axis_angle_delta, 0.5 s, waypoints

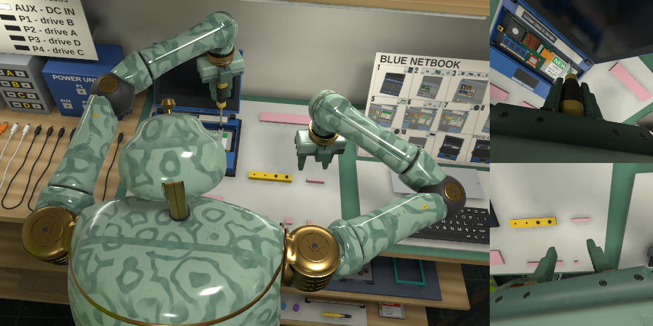R 418 -268 971, 6 2 -100, 17 -98 -1, 52. L 601 -13 1012, 1 1 -100, 44 -90 0, 29. Base. Camera -246 -124 1842, 60 3 -80, 8 -100 3

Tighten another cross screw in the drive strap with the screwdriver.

right position: 0.0 0.0 0.0
left position: -0.1 0.1 -0.4; rotation: 0.01 0.02 -1.00 61.4; gripper: 0.0
base: 0.0 0.0 0.0
